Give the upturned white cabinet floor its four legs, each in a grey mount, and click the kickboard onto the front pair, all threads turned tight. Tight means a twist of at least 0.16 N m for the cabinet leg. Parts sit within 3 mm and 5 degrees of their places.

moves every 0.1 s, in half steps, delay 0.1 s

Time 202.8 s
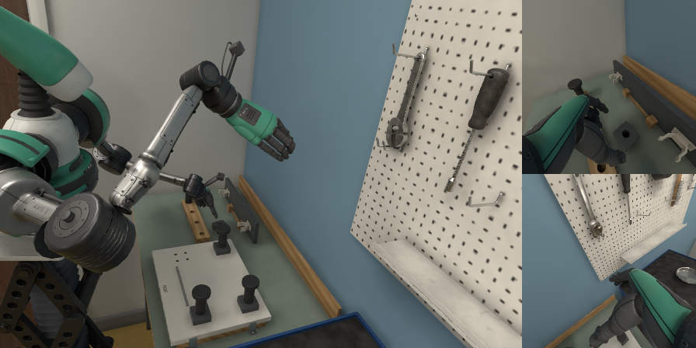C525 R512568443525567570589513455096t515488623i521606624m504606625r487607622l472604602e447582358 L471694558542589515535500406054t515500625i515406626m506457574r490460566l479461560e379648551

L510544502501468499500
L511540506
L507526505
hold
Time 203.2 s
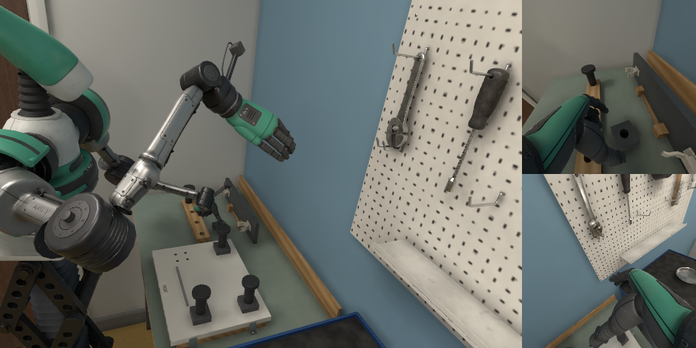C525 R512568443525567570589513455096t515488623i521606624m504606625r487607622l472604602e447582358 L473702559538588527557500418054t515500625i515406626m506457574r490460566l479461560e387652542

hold
hold
hold
L508522506t500499500i500502500
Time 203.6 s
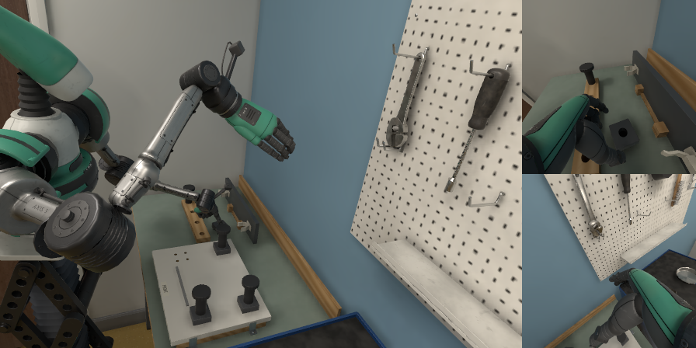C525 R512568443525567570589513455096t515488623i521606624m504606625r487607622l472604602e447582358 L473704559538588527557500418054t515500625i515406626m506457574r490460566l479461560e388652541

L517544509500502500500t500493500i500507500
L517548509t500489500i500512500
L515538508t500489500i500511500
L508520506t500490500i500511500
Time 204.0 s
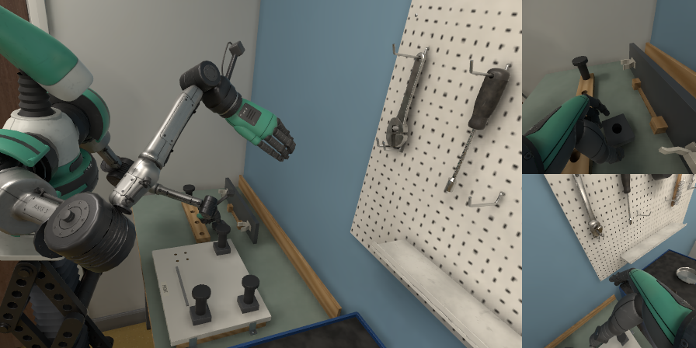C525 R512568443525567570589513455096t515488623i521606624m504606625r487607622l472604602e447582358 L476712561538589526556500417041t515492625i515416626m506457574r490460566l479461560e390653539

Lt500490500i500510500
Lt500496500i500501500
Lt500496499i500507499r500500499l500500499
Lt501488498i501515497m500500497r500500497l501500497
